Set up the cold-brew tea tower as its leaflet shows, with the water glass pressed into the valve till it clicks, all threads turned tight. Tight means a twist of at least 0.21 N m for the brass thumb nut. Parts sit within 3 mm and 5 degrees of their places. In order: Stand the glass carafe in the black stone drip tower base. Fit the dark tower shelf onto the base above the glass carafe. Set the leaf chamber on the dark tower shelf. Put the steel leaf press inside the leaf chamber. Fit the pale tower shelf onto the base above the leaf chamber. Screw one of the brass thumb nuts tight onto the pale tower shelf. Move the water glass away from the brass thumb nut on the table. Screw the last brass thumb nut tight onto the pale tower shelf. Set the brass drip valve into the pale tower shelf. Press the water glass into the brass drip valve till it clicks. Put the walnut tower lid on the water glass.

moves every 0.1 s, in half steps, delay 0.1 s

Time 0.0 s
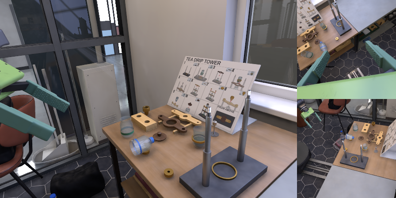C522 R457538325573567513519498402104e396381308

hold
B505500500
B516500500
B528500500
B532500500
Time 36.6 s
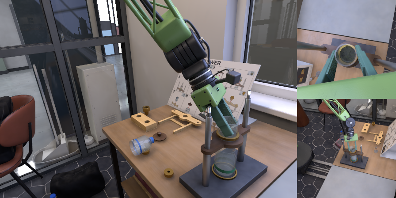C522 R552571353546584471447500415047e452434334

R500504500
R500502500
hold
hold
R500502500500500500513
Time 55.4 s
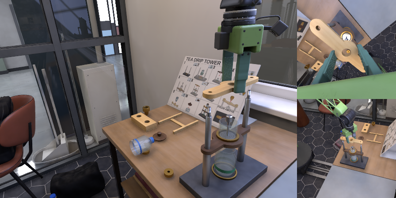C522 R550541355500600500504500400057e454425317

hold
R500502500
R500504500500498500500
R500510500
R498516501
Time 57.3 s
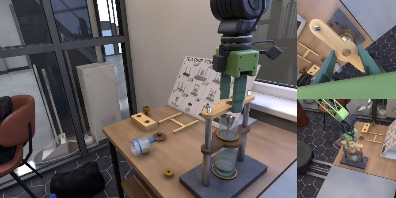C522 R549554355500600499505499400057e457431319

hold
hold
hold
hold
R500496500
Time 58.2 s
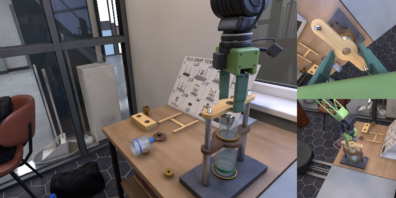C522 R549552355500600499505499400069e456430319

R500432500
R500426500
R500424500
R500426500
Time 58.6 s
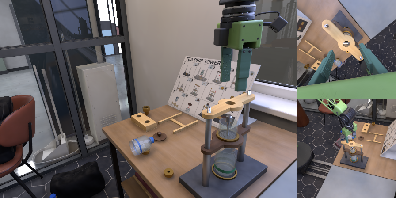C522 R549537355500600500505500400069e453423317

R500426500
R500426500
R500428500
R500434502
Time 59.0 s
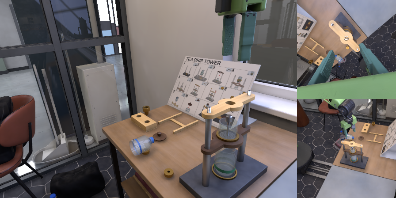C522 R549521355500600500505499400069e448417315

R495448505500500500475
R487482513
R478520522
R470554532500498500500
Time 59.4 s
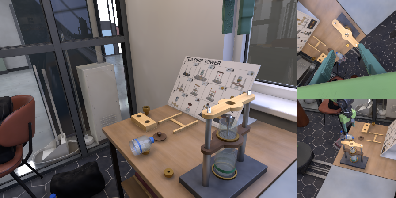C522 R548510357500600500505500400059e445413315

R463576536
R460588538
R460590538
R459592536
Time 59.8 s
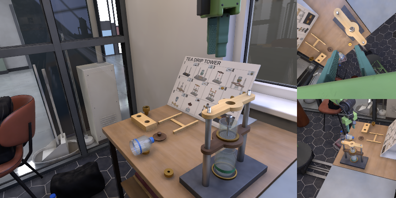C522 R540526364500600499506499400044e444415321

R460592532
R459590519
R458592504
R457594490
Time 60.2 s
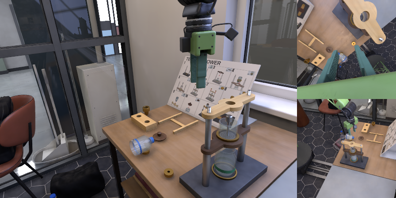C522 R531546371500600499506499400044e445419327

R455594481502500500500
R454590479
R456590477
R456594477
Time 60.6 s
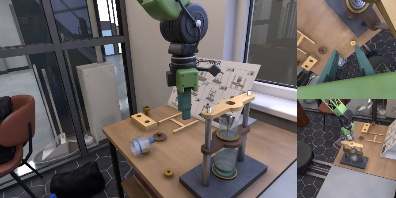C522 R522565368500600500506500400044e447423329

R456594475
R464592479500498500500
R471588485
R481576492
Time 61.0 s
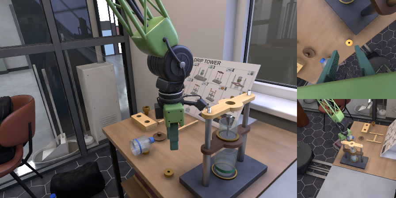C522 R512588362500600500506500400044e452431331

R491558496
R497536497
R498518500
hold
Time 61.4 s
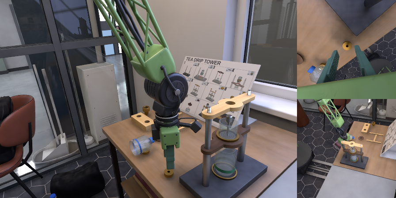C522 R509602361500600500507500400044e456439334

R500500500
hold
hold
R500504500
R498512500
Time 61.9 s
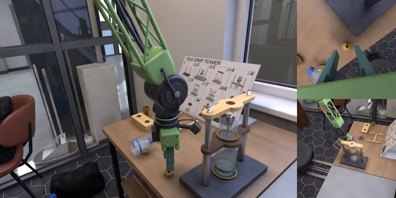C522 R509602361500600500507500400044e456440334

R499528498
R499542498
R500544498
R500536500500502500500
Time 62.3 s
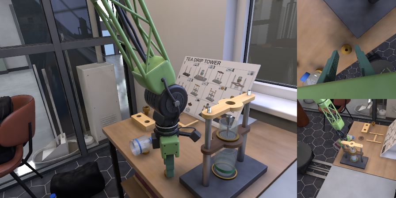C522 R509609361500600500507500400044e458444335

R500522500
R500512500
hold
R500500500
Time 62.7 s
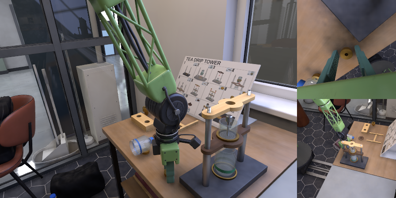C522 R509614361500600500506500400044e460448336

R500500500500500500475
hold
hold
hold
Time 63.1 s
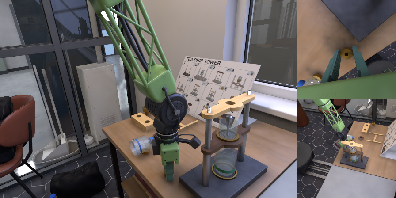C522 R509614360500600500506500400033e460448336

hold
hold
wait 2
R500496500
R500492502
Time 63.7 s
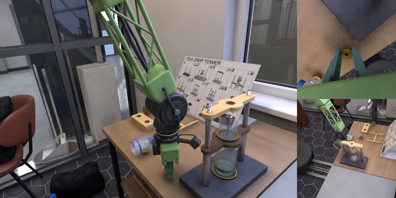C522 R509614360500600500506500400028e460448336

R498478501
R496464501
R493448503
R493436504
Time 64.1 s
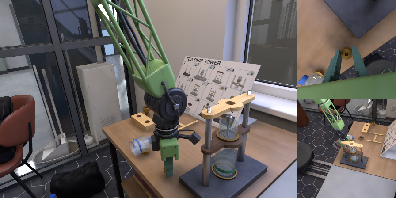C522 R508609361500600500506500400028e458444335

R491430504
R493428503
R493428504
R493428504
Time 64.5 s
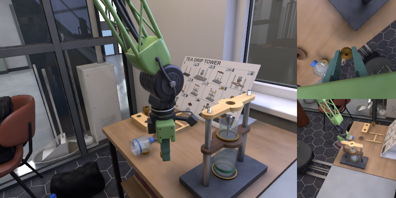C522 R507596361500600500506500400028e452433333

R491430504
R493430504
R493428504
R495428503
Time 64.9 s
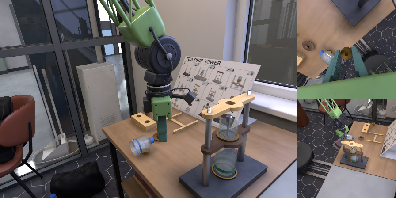C522 R505578362500600500506500400028e445421330

R503430497
R512432491
R532436479
R549438468
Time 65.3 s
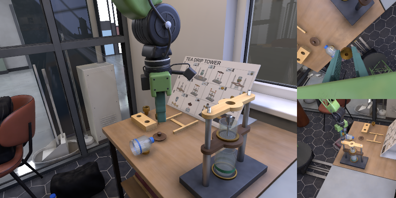C522 R506562362500600500506500400028e438412326

R561444459
R570444457
R572444455
R568448456
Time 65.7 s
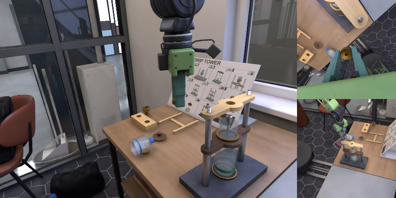C522 R516551355500600500506500400028e440409318

R556456462498502500500
R543468473
R526480484500500500500
R512490493
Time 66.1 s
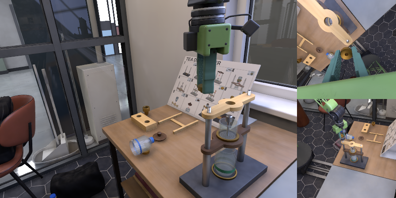C522 R531539346500600500505500400028e443409312

R502498499
R500500500
hold
hold
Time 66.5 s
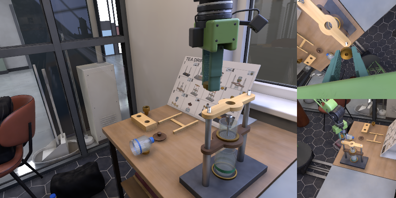C522 R533538344500600500505500400028e443409311

hold
R500504500
R500510500
R501522502
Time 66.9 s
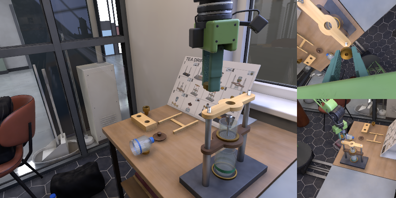C522 R533538344500600500505500400028e443410311

R501532502
R502536500
R500532500
R500526500
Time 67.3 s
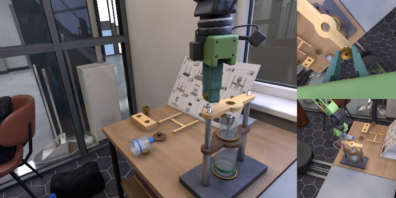C522 R533545345500600500505500400028e446413312

R500522500
R500518500
R500512500
R500508500
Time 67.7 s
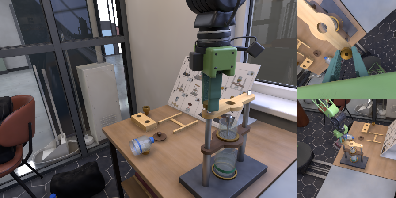C522 R533550345500600500505500400028e448415312

R500504500
hold
hold
R500500500500534498504
R500500500500568498500
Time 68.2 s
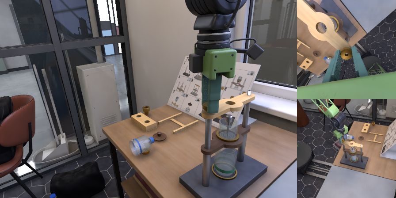C522 R533551345500600500505500400028e448416313

R500500500500578500500
R500500500500578500500
R500500500500578500500
R500500500502580500500
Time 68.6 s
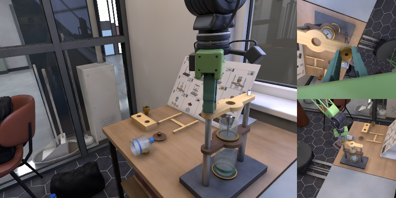C522 R533551344500600500451500413028e448415313

R500500500502580500500
R500500500500578500500
R500500500500578500500
R502500500500578500500
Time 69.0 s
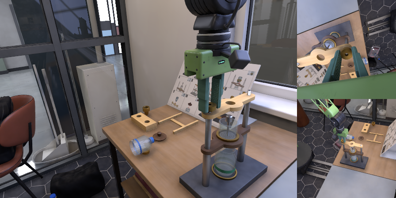C522 R533551344500600500410500457028e448415312

R502500500500578500500
R502500500500578500500
R502500500500578500500
R502500500500578500500
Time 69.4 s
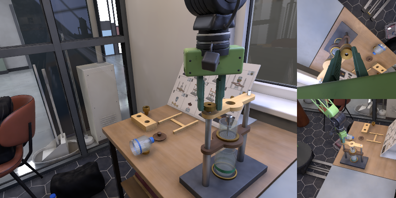C522 R533551344500600500400500508028e448416312

R502500500500580500500
R502500500500580498500
R502500500500578498500
R502500500500578500500
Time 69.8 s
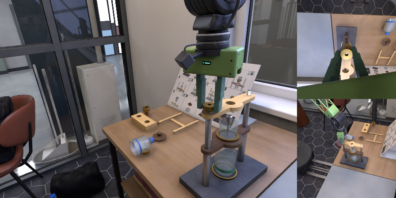C522 R532551344500600500428500570028e448415313

R502500500500578500500
R502500500500578500500
R502500500500578500500
R502500500500580498500
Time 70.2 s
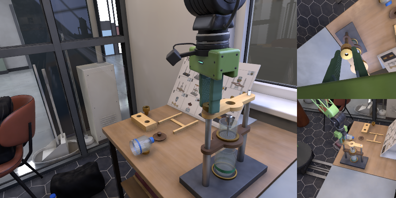C522 R532551344500600500481500598028e448416313

R502500500500580498500
R500500500500578500500
R500500500502578500500
R500500500500578500500
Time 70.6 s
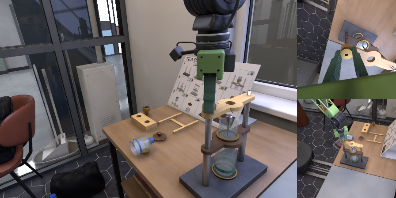C522 R533551345500600500541500591028e448415313

R502500500500578500500
R502500500500578500500
R502500500500578500500
R502500500500580498500
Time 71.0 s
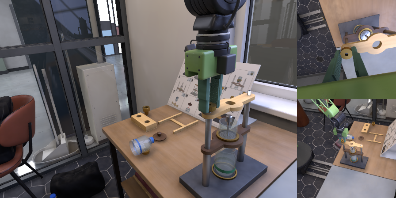C522 R533551345500600500586500552028e448416313

R502500500500580498500
R502500500500578500500
R502500500500578500500
R502500500500578500500
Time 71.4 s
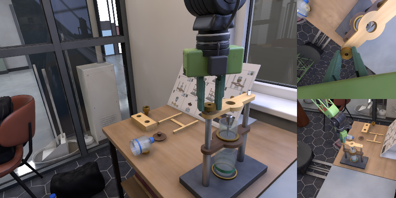C522 R533551345500600500600500493028e448416313

R502500500500578500500
R502500500500578498500
R500500500500578498500
R500500500500566500500
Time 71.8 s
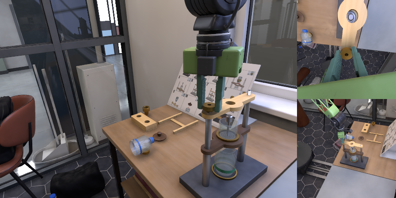C522 R533551345500600500578500438027e448416313

R500500500500536500500
hold
hold
R500500500500466500512
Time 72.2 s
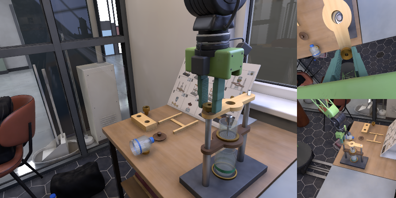C522 R533551345500600500555500417027e448416313

R500500500500430502500
R498500500500420502500
R500500500500420500500
R500500500500420500500
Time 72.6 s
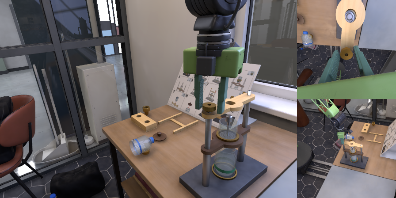C522 R533551345500600500580500440039e448416313

R500500500500420500500
R500500500500422500500
R500498500500422500500
R500500500500420500500
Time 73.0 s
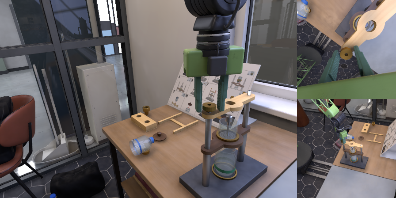C522 R533551345500600500600500505039e448416313

R500500500500420500500
R498500500500420500500
R500500500500420500500
R500500500500422500500
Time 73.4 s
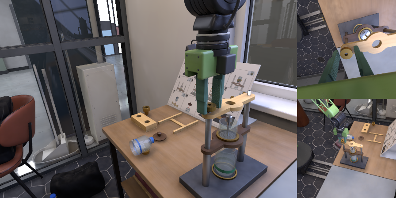C522 R533551345500600500578500562039e448416313

R500500500500422500500
R500500500500420500500
R500500500500420502500
R500502498500422502500
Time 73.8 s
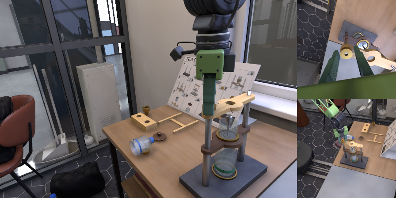C522 R533551345500600500528500596039e448415313

R500502498500422500500
R500500500500420500500
R500498502500420500500
R500500500500420500500
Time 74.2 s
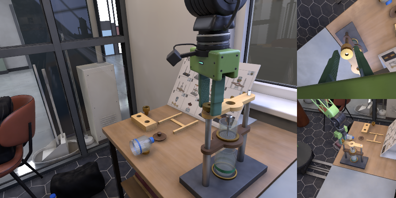C522 R533551344500600500468500595039e448416313

R500500500500420500500
R500500500500422500500
R500500500500422500500
R500500500500420500500
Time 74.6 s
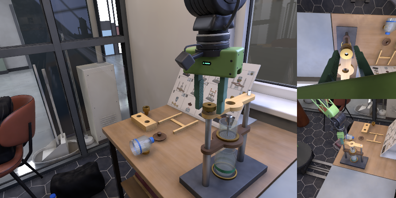C522 R533551345500600500419500559039e448416313

R500500500500420500500
R500500500500420500500
R500500500500422500500
R500500500500422500500
